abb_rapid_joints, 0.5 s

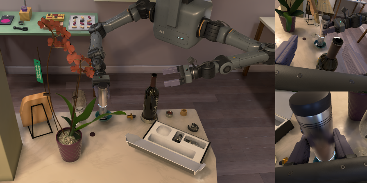R joints 56 41 -65 90 -20 -7 -115, 681 -74 157, 66 67 -35, 72 -70 0, 49. L joints 102 80 -104 120 -14 16 -94, 532 204 320, 53 -80 -28, -83 -56 0, 94. Torso joints 473. Base. Camera 1656 711 1150, -69 -40 -60, -55 83 7
T_ROB_R: MoveAbsJ [55.6,40.8,-64.8,90.1,-20.2,-6.9,-114.8], vmax, fine, tool0;
T_ROB_R: g_MoveTo 48.7;
T_ROB_L: MoveAbsJ [102.2,80.3,-104.3,120.5,-13.7,15.8,-94.1], vmax, fine, tool0;
T_ROB_L: g_MoveTo 94.0;
Set_torso [473.3];
Set_base [0.0,0.0,0.0];

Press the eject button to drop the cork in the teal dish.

T_ROB_R: MoveAbsJ [57.6,42.3,-63.5,91.8,-23.0,-7.0,-112.5], vmax, fine, tool0;
T_ROB_R: g_MoveTo 20.3;
T_ROB_L: MoveAbsJ [113.2,75.9,-102.8,114.0,-23.6,16.6,-85.8], vmax, fine, tool0;
T_ROB_L: g_MoveTo 68.0;
Set_base [0.2,0.1,0.0];
